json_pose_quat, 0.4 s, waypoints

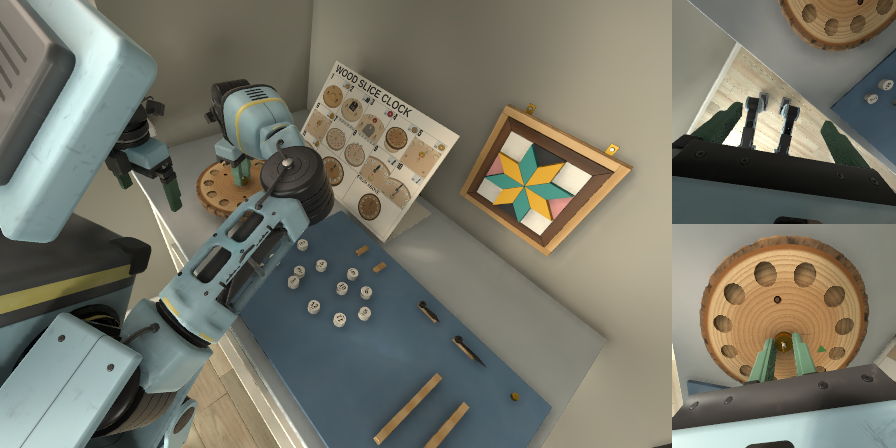R 588 -64 68, 0 0 -100, 100 5 0, 24. L 370 -18 161, 0 0 -100, 0 -100 0, 110. Base. Camera 62 -487 624, 66 20 -73, 41 -91 12
{"right": {"position": [0.588, -0.064, 0.068], "rotation": [0.001, 0.690, 0.724, 0.000], "gripper": 0.024}, "left": {"position": [0.370, -0.018, 0.161], "rotation": [0.000, 1.000, 0.000, 0.000], "gripper": 0.110}, "base": [0.000, 0.000, 0.000]}

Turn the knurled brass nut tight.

{"right": {"position": [0.589, -0.064, 0.069], "rotation": [0.003, 0.786, 0.619, 0.001], "gripper": 0.000}, "left": {"position": [0.371, -0.017, 0.161]}}
